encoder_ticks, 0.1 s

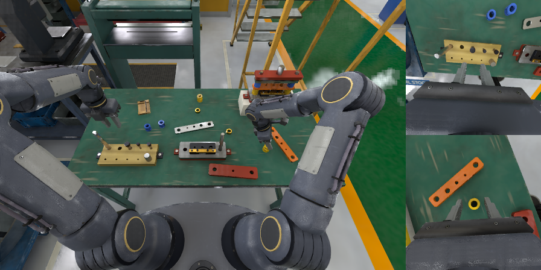R joints 11 51 11 96 -67 67 -30, 467 -319 74, -13 -49 -86, -97 26 0, 52. L joints 10 22 -6 94 -20 60 -6, 458 358 223, 0 0 -100, 0 -100 0, 32. Torso joints 584. Base. Head 0 56. Camera 44 0 765, 56 0 -83, 0 -100 0
2169,2625,2168,3138,1283,2811,1711,52,2162,2300,1983,3113,1823,2734,1978,32,584,0,0,2048,2048,2686

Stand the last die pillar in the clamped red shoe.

2169,2624,2169,3138,1283,2811,1711,52,2252,2324,1992,3058,1830,2734,1891,32,583,0,0,2048,2048,2686
